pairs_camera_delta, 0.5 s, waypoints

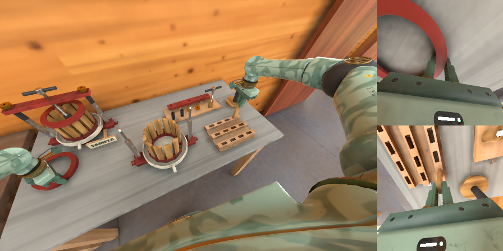R 284 -118 697, 0 62 78, -42 -71 57, 11. L -569 245 567, 2 64 77, 81 44 -38, 21. Base. Camera 1389, 0 -62 -78

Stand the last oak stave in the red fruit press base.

R: position x=-21 y=-34 z=-70 rotation rx=-0.2 ry=-2.3 rz=-2.4 grip=-11 | L: position x=+0 y=+0 z=+0 rotation rx=-0.1 ry=+0.3 rz=+0.2 grip=-21 | base forward=+0 left=+0 turn_left=+0.0
